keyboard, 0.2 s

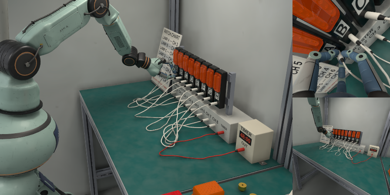R 127 546 1543, 85 48 22, -42 87 -27, 6, tips 0 -15 143, 6 5 144, -8 7 145. Base. Camera 681, -1 40 92, 100 2 0

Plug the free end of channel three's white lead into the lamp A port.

> thumb 0 -12 5 index 15 9 9 middle -15 11 10
